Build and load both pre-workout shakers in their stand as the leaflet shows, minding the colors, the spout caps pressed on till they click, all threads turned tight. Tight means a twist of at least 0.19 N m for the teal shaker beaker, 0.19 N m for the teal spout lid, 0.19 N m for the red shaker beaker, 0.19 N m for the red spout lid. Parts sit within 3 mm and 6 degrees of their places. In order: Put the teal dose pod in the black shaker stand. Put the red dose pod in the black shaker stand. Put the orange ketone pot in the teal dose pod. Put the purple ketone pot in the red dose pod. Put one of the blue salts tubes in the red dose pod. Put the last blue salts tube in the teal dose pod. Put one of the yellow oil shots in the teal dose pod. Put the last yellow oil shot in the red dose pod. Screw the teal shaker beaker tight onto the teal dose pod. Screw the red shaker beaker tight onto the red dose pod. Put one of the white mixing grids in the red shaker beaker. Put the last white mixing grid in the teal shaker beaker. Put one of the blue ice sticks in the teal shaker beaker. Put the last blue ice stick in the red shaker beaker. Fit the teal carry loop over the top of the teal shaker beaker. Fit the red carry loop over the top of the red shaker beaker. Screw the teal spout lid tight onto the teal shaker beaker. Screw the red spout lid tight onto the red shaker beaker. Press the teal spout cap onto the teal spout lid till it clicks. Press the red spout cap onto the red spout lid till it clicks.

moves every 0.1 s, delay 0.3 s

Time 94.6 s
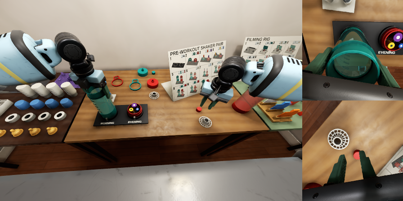C551 R568603328500600500411500545029e627540279 L437585332500600500597500476083e380533281

hold
hold
L500501500500499499513
hold
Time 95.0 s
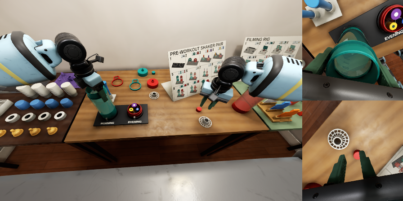C551 R568603328500600500411500545029e627540279 L437585332500600500581500441083e380534281

L500500500500500500500
hold
L501500500500496500500
L500500500500478500500
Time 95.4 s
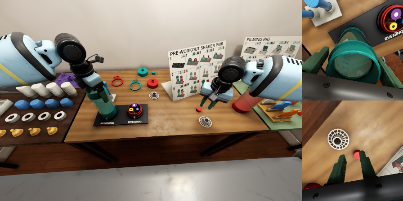C551 R568603328500600500411500545029e627540279 L437585332501600500581499442096e380534281

L500499500500460500500e500496500
L500499500499452500500
L500499500499450500500
L500499500500450500500e501495500
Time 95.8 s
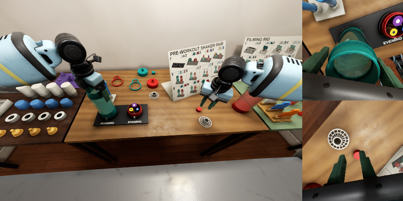C551 R568603328500600500411500545029e627540279 L437585332501600500592500461096e380534281

L499500500500450500500
L499499500500450500500
L500501500499454500460
L501500500500471500460
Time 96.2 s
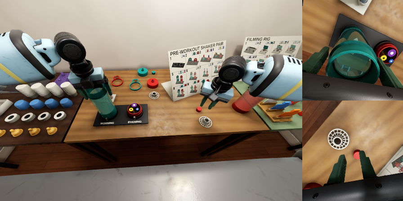C551 R568603328500600500411500545029e627540278 L437585332501600500597499526096e380533281

L500500500500490500460
L500500500500498500490
L500500500500503500490e500497500
L500500500500518500490e500498500
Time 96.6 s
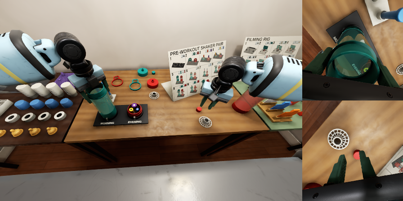C551 R568603328500600500411500545029e627540279 L437585332501600500562499578084e380533281

L500501500500534500500
L500501500501541500500
L500501500501542500500e500500500
L500501501500543500500
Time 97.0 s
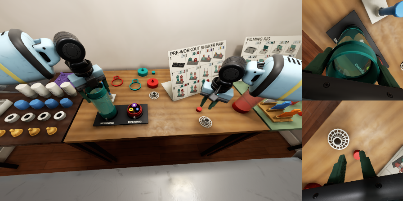C551 R568603328500600500411500545029e627540278 L437584332501600500575499566084e380532281

L500501501500541500500
L500501500501531500500
L500501500501520499500
L500501500501511500500
